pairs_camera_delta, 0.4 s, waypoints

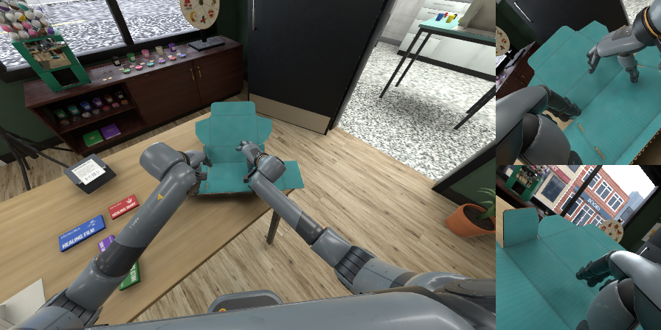R -12 -25 799, -19 27 94, -39 -90 18, 96, tips 17 -11 122, 29 104 124, 6 107 124, -18 107 121. L -157 37 628, 1 63 78, -17 77 -62, 96, tips 17 13 122, 29 -102 125, 6 -107 124, -18 -107 121. Base. Head -6 50. Camera 641, 0 -64 -77

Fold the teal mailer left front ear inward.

R: position x=+0 y=+5 z=+9 rotation rx=+1.0 ry=-0.2 rz=+0.7 thumb thumb_x=+4 thumb_y=+2 thumb_z=+0 index index_x=+0 index_y=+1 index_z=+0 middle middle_x=+0 middle_y=+0 middle_z=+0 ring ring_x=+0 ring_y=+0 ring_z=+0 | L: position x=-44 y=+79 z=-36 rotation rx=-0.5 ry=-1.4 rz=-1.8 grip=-1 thumb thumb_x=+0 thumb_y=+1 thumb_z=+0 index index_x=+1 index_y=-4 index_z=-2 middle middle_x=+0 middle_y=+0 middle_z=+0 ring ring_x=+0 ring_y=+0 ring_z=+0 | base forward=+0 left=+0 turn_left=+0.0
